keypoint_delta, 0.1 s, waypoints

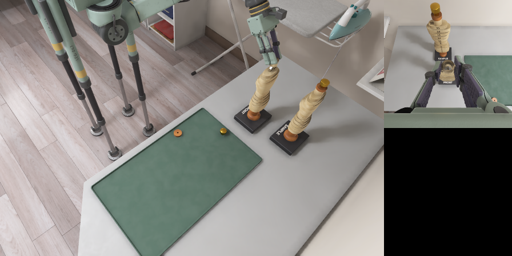R 297 589 693, 43 77 -47, -74 0 -67, 28. Base. Camera 937, 3 83 56, 100 -4 0

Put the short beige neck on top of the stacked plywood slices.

R500523501494501492505500503 B500500500
